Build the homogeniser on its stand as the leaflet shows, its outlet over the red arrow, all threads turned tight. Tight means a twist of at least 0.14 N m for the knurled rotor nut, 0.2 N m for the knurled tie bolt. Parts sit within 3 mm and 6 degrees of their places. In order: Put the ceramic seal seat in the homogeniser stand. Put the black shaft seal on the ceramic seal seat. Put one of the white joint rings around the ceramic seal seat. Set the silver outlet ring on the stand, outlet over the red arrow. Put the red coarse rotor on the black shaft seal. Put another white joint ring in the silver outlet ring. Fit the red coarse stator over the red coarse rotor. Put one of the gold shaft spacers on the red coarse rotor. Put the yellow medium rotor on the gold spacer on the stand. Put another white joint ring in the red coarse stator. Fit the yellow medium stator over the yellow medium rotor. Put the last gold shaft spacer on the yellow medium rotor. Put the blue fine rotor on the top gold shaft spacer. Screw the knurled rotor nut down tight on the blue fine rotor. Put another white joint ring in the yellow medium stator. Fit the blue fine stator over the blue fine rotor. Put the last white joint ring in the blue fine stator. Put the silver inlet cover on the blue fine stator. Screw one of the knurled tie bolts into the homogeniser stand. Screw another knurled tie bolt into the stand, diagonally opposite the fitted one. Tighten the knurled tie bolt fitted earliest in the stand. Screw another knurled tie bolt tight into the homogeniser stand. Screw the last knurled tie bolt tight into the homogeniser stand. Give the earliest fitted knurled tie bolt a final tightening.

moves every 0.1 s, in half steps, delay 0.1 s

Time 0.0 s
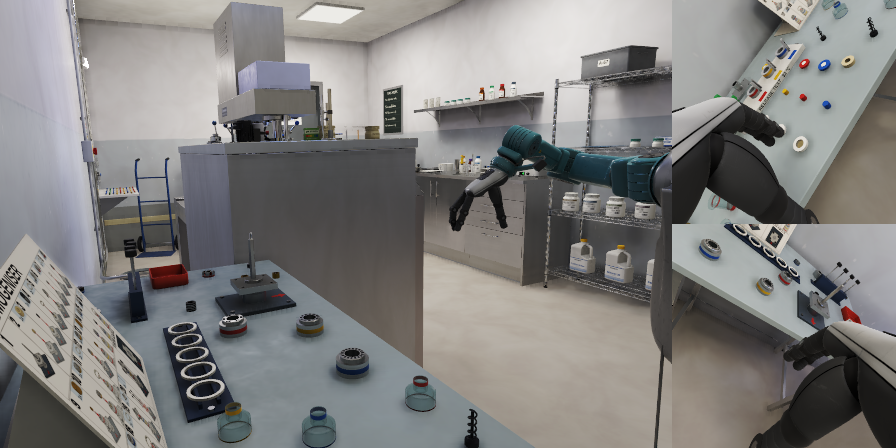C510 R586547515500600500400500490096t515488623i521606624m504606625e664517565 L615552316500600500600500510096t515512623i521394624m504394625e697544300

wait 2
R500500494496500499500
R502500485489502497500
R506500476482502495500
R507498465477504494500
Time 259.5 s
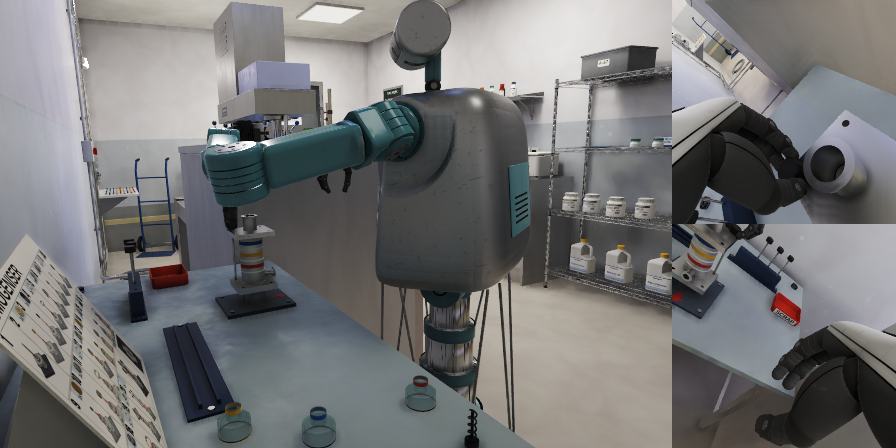C510 R499531599499600500402499481038t514520624i524573625m507573625e583490645 L434543523500600499514499401017t515468624i523436625m506436624e459508435

L499500502500616500500
L501500502499622498500t501487496i499506498m500506498
L501500502499626498500t500499500i500501500m500501500
L501498502500582500500t500501500i500499500m500499500
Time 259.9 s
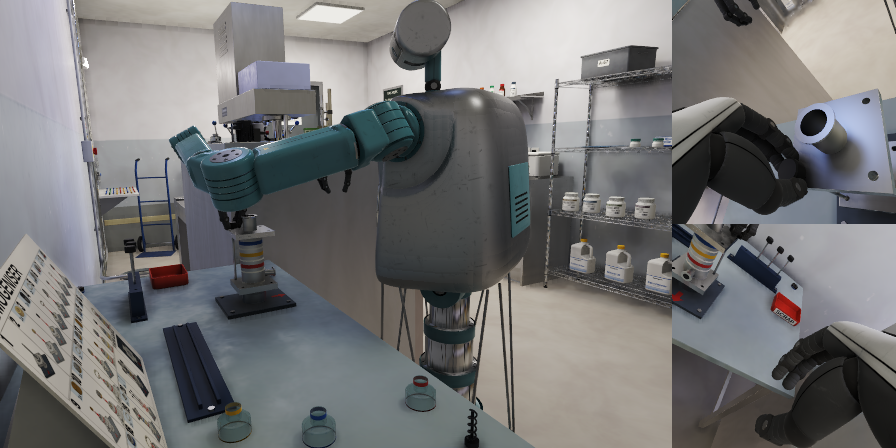C510 R499531599500600500402500482038t514520624i524573625m507573625e583490644 L433543524500600500436500423017t515468624i523436625m507436625e452511453

L502498501498486501500t500501500i500498500m500498500
L502500499498410501500t499500500
L501500498500380500500t499499499m500499500
L501500498500378500500m500501500e534478401
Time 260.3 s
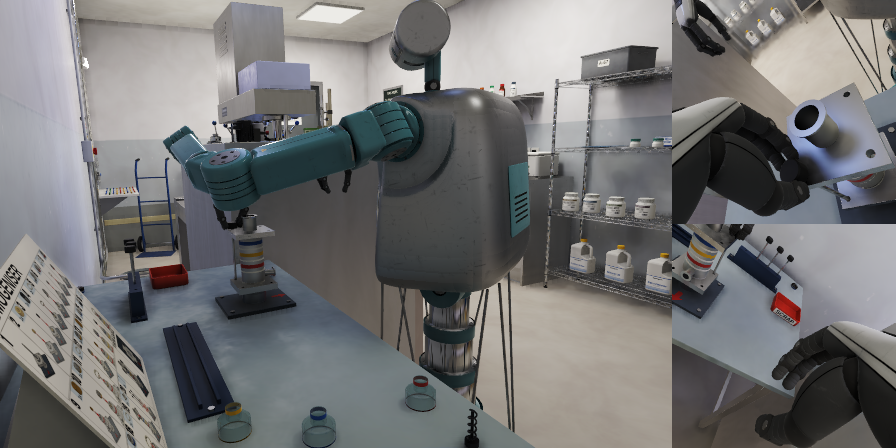C510 R499531599500600500402500481038t514520624i524573625m507573625e583490645 L433543524499600500441499419022t515471624i524434625m507434625e453511449

L502500499500386500500i500501500
L502500501502392499500t500501500
L502500501502396499500i500504500m500504500e514502475
L502500499502398501500t500502500m500499500e506532507
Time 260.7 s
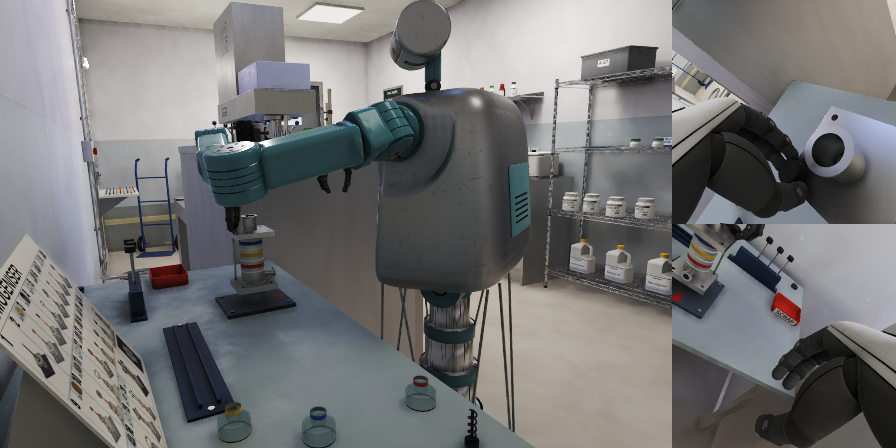C510 R499531599500600500402499481038t514520624i524573625m507573625e583490645 L434543524500600499528499404022t515472624i524435625m507435625e460508433

L500498500502422501500i500504500m500499500
L498498499502460501500t501495499i500501499m500503499
Lt502485496i499505498m499508497
Lt503476493i498510497m499512496
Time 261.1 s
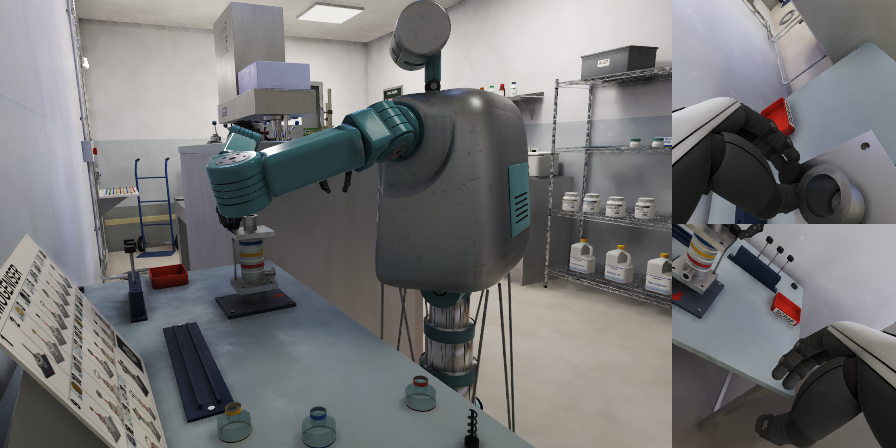C510 R499531599500600500402500482038t514520624i524573625m507573625e583490645 L434543524499600500567501426020t515471624i524437625m507436625e460512435

Lt501485496i499508498m500508498
L500500500499510498500m500507498
L500502500498548499500m500507497
L500502500498586499500
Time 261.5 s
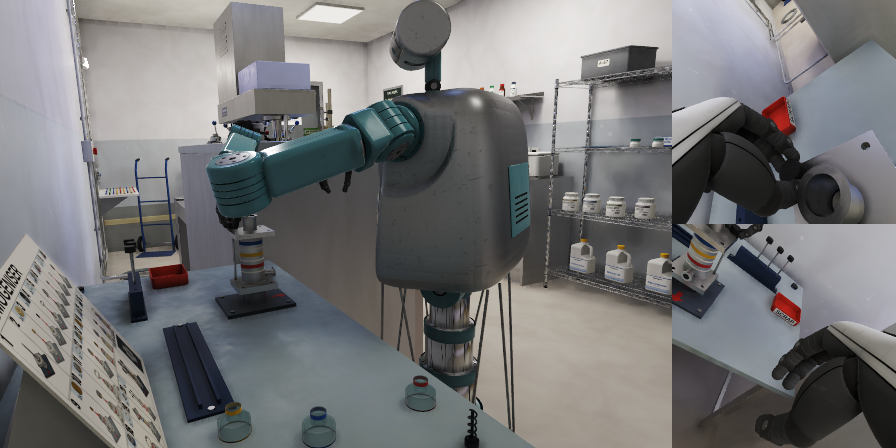C510 R499531599499600500402499481038t514520624i524573625m507573625e583490645 L434543524500600500565500424017t515469624i524437625m506437625e460512434

L500502500500604500500t501484495i498509497m500508497
L500502500502608499500t501482494i498510497m500509497
L500502500500612500500t502479493i498511496m499510496
L500502500500618500500t502478492
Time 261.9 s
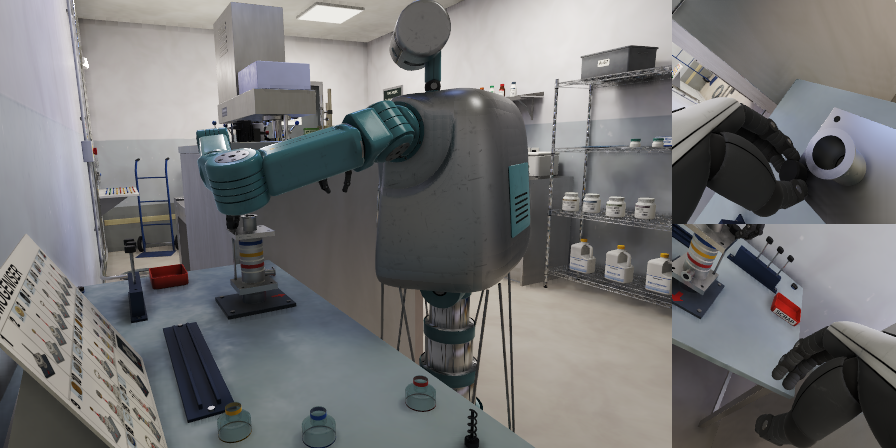C510 R499531599499600500402499481038t514520624i524573625m507573625e583490645 L433543524500600500493500400017t515469624i524437625m507437625e457512439

L500502500500622500500t501489497i499506498m500505498
L500502500500626500500t500501500i500500501m501500500
L501500502498572501500i500499500m501499500
L500502500498476501500t500502500i500498500m500498500e504496478
